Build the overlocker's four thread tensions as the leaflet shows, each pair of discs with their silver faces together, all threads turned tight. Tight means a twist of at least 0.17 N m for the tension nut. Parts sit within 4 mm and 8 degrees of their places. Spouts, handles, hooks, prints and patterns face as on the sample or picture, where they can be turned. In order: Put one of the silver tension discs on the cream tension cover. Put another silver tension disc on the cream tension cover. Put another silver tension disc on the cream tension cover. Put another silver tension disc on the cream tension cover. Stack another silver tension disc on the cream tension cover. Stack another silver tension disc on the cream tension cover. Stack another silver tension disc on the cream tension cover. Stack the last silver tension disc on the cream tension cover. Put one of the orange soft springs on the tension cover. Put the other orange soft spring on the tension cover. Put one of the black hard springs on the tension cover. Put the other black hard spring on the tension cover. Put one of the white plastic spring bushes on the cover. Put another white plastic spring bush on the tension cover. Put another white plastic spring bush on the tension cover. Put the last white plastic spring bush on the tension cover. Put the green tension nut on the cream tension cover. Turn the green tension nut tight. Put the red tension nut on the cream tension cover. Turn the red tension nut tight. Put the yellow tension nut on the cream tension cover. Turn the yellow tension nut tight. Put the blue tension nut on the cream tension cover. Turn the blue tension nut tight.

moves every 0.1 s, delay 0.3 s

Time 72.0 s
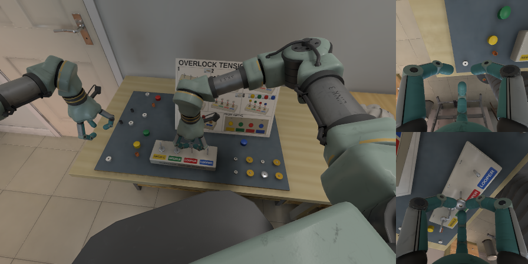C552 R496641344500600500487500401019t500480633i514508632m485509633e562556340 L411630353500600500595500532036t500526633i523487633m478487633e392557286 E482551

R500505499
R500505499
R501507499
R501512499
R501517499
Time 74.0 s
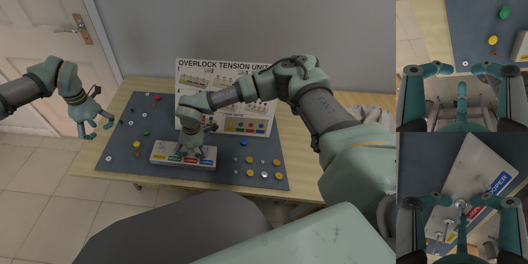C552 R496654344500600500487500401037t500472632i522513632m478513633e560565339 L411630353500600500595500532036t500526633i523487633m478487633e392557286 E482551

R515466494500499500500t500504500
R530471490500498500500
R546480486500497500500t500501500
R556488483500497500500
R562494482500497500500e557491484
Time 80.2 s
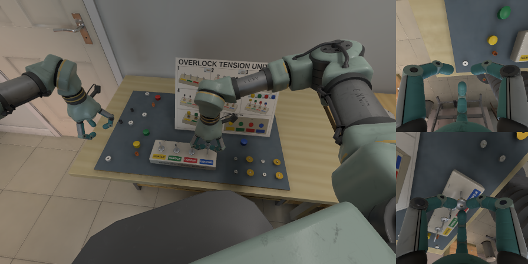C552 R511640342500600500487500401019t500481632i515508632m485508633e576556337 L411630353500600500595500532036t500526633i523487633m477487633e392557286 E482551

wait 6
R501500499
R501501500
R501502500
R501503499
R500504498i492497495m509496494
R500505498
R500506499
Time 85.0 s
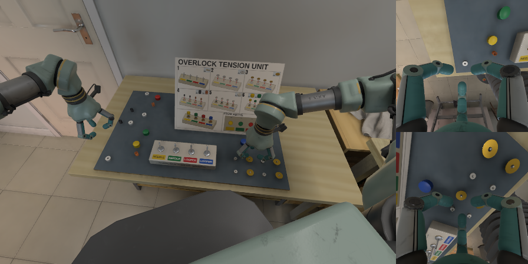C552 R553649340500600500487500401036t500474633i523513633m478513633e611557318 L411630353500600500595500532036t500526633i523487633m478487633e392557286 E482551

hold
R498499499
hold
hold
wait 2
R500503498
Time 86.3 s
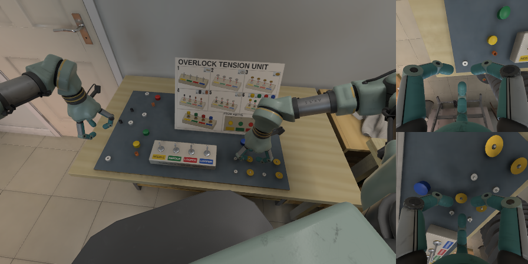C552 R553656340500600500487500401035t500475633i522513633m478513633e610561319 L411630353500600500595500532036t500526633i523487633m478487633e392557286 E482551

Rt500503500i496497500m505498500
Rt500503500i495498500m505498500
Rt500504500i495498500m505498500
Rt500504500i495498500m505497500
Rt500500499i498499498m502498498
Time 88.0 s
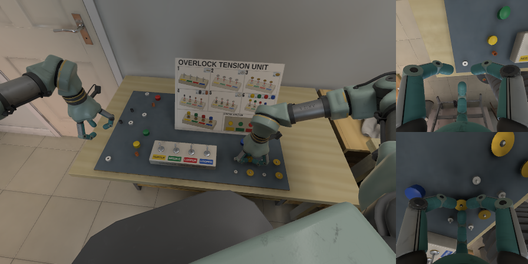C552 R553659340500600500486500401019t500481632i515509633m486508633e609562320 L411630353500600500595500532036t500526633i523487633m478487633e392557286 E482551

R468456502
R454460503
R441470504e454488532
R435479505
R432489506
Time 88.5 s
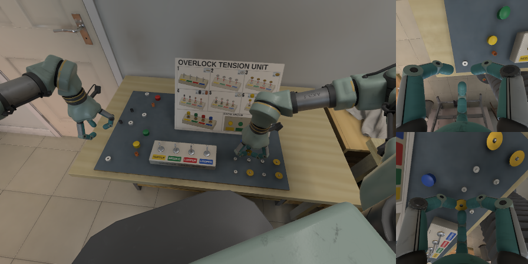C552 R545644341500600500487500401019t500481632i515509633m486508633e605555323 L411630353500600500595500532036t500526633i523487633m478487633e391557286 E482551

R432494506
R432497505
R432498505
R432498505
R432499505
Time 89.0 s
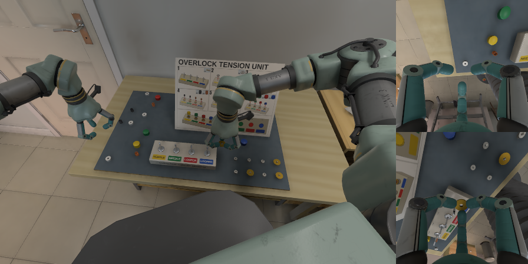C552 R517637343501600500487500401019t500481632i515509633m486508633e580554336 L411630353500600500595500532036t500526633i523487633m478487633e392557286 E482551

R432499505
R433500505501499501500
R436501505
R443503504
R457504503
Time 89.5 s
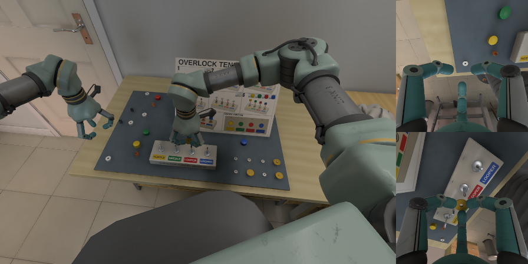C552 R487637346501600500487500401019t500481632i515509633m486508633e551557340 L412630353500600500595500532036t500526633i523487633m477487633e392557286 E482551

R472505502
R487503501
hold
Ri493494495
R502499499
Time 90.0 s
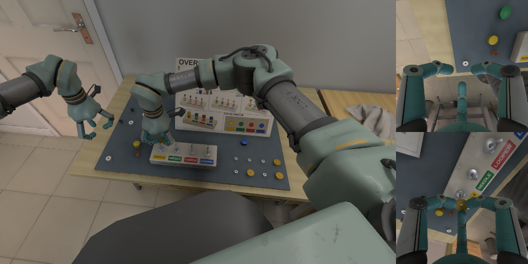C552 R467639348500600500487500401019t500481632i515509633m486508633e534560338 L412630353500600500595500532036t500526633i523487633m478487633e392557286 E482551

hold
hold
R501499499
R502499499
hold
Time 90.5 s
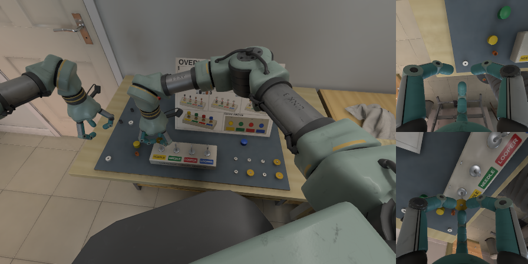C552 R466640348500600500487500401019t500480632i515508633m486508633e533560338 L412630353500600500595500532036t500526633i523487633m478487633e392557286 E482551

R503499499
R502499499
hold
hold
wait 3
R500499499
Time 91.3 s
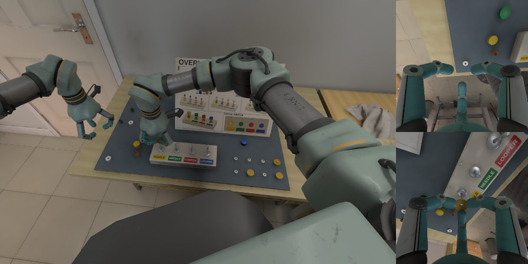C552 R466640348500600500487500401019t500480632i515508633m486508633e533560338 L412630353500600500595500532036t500526633i523487633m478487633e392557286 E482551

R500500498
R499500498
R500500497
R500501498
R501503498
R501505499
R501506499
R501509499
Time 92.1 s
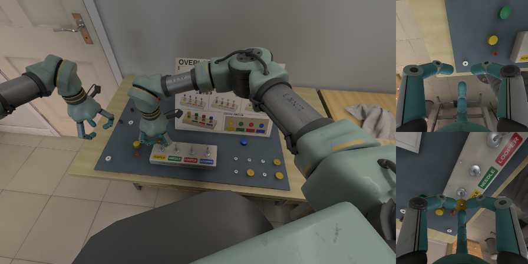C552 R466641348500600500487500401019t500480632i515508633m486508633e533561338 L412630353500600500595500532036t500526633i523487633m478487633e392557286 E482551

R501513499
R501518499
R501522499t500504498i494495495m506497496
R501519499t500501500i498498499m502499499
R501513499t500499500i501500500m499500500
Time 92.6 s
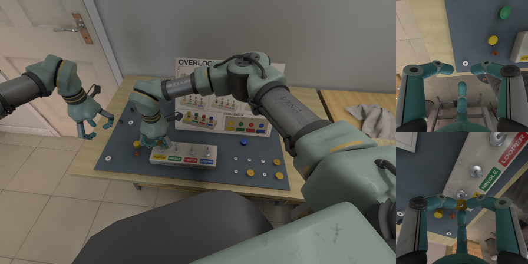C552 R465645348500600500487500401019t500480632i515508633m486508633e532563337 L412630353500600500595500532036t500526633i523487633m478487633e392557286 E482551

R501505499t500498500i502501500m498501500
R501501499t500496500i503502500m496502500
Rt500493500i507505500m492505500
Rt500496500
hold
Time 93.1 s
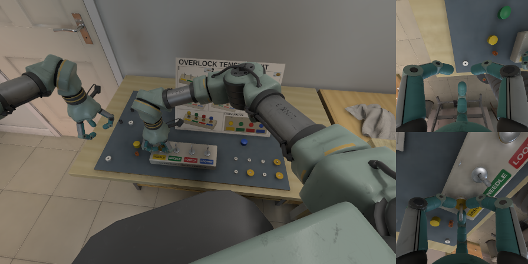C552 R465652348500600500487500401021t500479633i516508633m485508633e531569336 L412630353500600500595500532036t500526633i523487633m478487633e392557286 E482551

hold
R501492499
R501485499
R501473499
R504466498
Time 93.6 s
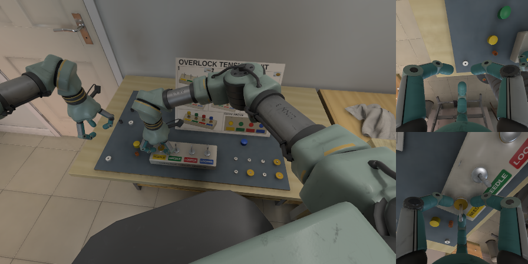C552 R465652348500600500487500401036t500474633i522513633m478513633e531569336 L412630353500600500595500532036t500526633i523487633m478487633e392557286 E482551

R519466494500499499500
R538473490500498499500
R554483486500496500500
R562490484500496500500e557486506
R565494483499495500500
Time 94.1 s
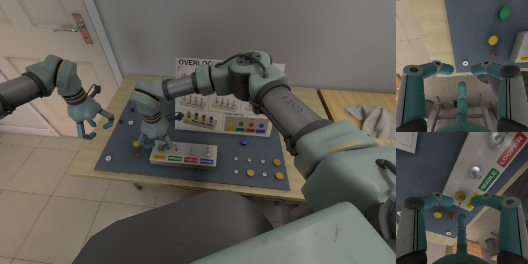C552 R469641347500600500488501401036t500474633i523513633m477513633e538560339 L412630353500600500595500532036t500526633i523487633m477487633e392557286 E482551

R566497482499495500500
R566498482499495500500
R565499482500495500500
R565499482500495499500
R565499482500495499500
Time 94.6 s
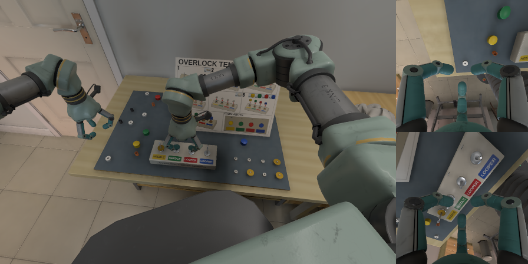C552 R493637341500600501494501400036t500474633i523513633m477513633e559555340 L412630353500600500595500532036t500526633i523487633m478487633e392557286 E482551

R565500482500495499500
R565501482499495500500
R564505482499495500500
R562510483500495500500e553499467
R555519484500496499500
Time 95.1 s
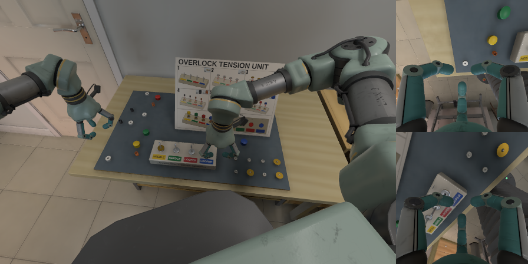C552 R522637333500600501502501400036t500474633i523513633m477513633e587553333 L411630353500600500595500532036t500526633i523487633m478487633e392557286 E482551

R545525487500496499500
R529526491
R515521495500498500500
R505512498
hold
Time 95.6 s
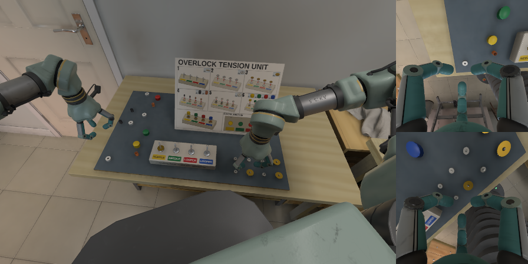C552 R549645326500600500509500400036t500474633i523513633m477513633e612555318 L411630353500600500595500532036t500526633i523487633m477487633e392557286 E482551

hold
hold
hold
hold
R498498498
hold
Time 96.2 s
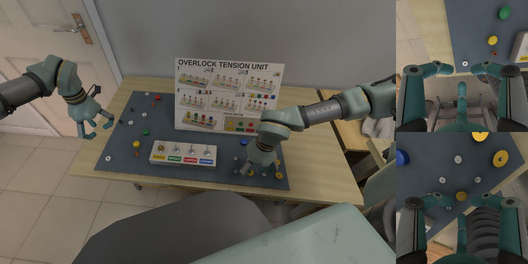C552 R551650326500600500511500401036t500474633i523513633m477513633e613557317 L411630353500600500595500532036t500526633i523487633m478487633e392557286 E482551

hold
R499498499
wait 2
R500504499
R500511499
R500520499500500499500
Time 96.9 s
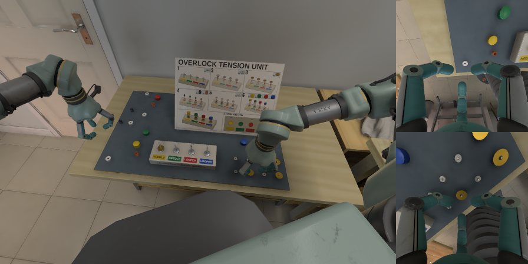C552 R551650326500600500511500401036t500474633i523513633m477513633e612557317 L411630353500600500595500532036t500526633i523487633m478487633e392557286 E482551

R499524499t500505500i496498500m504498500
R499521499t500506500i495497500
R499515498m505497500
Rt500503500i495497500m505497500
Rt500503500i495497500m505497500
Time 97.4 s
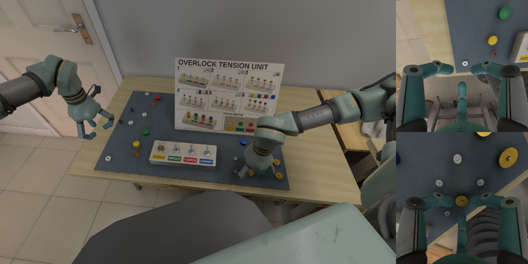C552 R551657326501600500511500401032t500477633i521512633m479512633e611560319 L411630353500600500595500532036t500526633i523487633m478487633e392557286 E482551

Rt500503500i495497500m505497500
Rt500504500i495497500m505497500
R500499499t500500499i498499499m502499499
Rt500502497i495498496m504498496
Rt500504496i493496494m507496494
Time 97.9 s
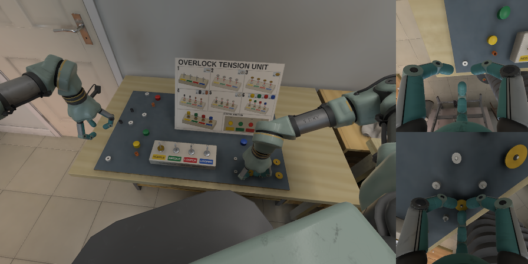C552 R551660326500600500511500401019t500482633i515508634m485509633e609563319 L411630353500600500595500532036t500526633i523487633m478487633e392557286 E482551

Rt500505496i492496494m508496494
Rt500505497
hold
hold
R499495499
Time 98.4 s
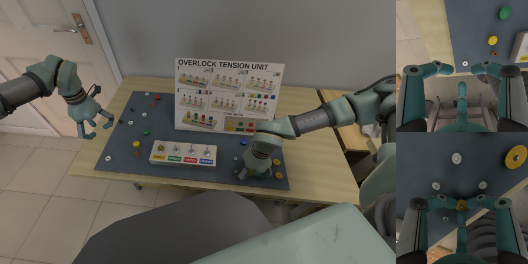C552 R551660326500600500511500401019t500481632i515508633m485508633e610563319 L411630353500600500595500532036t500526633i523487633m477487633e392557286 E482551

R499491499
R499486499
R498481499
R494471501500501500500e499484503
R486461503500503500500e495479507
R471457507500504500500
R457460511500505500500
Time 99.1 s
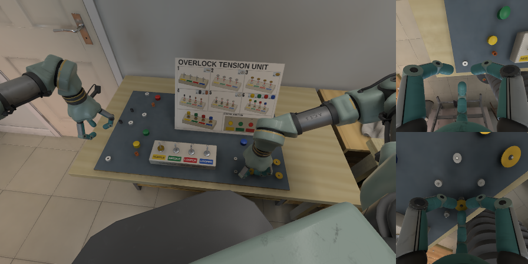C552 R551656326500600500511500401019t500481632i515508633m485508633e610561319 L411630353500600500595500532036t500526633i523487633m478487633e392557286 E482551

R445470515500505500500
R439479517500505500500
R436488517500505500500
R435493517500505500500e436502528
R435497517500505500500e434504524
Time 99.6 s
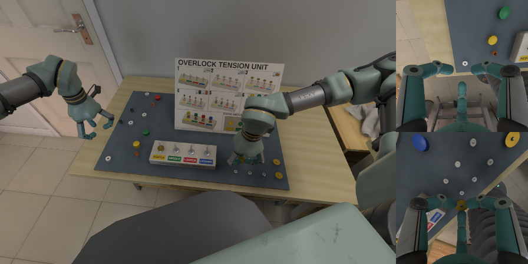C552 R537640330500600500505500400019t500481632i515508633m485508633e602553326 L411630353500600500595500532036t500526633i523487633m478487633e392557286 E482551

R435498518500505500500e436504519
R436501517500505500500e436507515
R436499518501505501500
R439502517501505501500
R445501515501504501500
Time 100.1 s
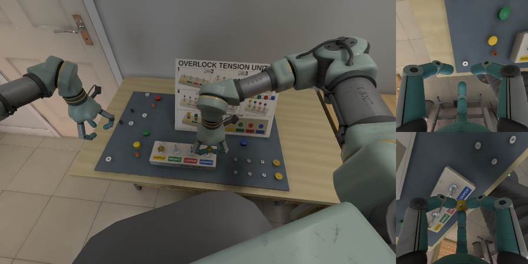C552 R509638338501600500497500400019t500481632i515508633m485508633e575555338 L411631353500600500595500532036t500526633i523487633m477487633e392558286 E482551

R459503511501503500500
R474505506501502500500
R488504503
hold
R500499500500500501500
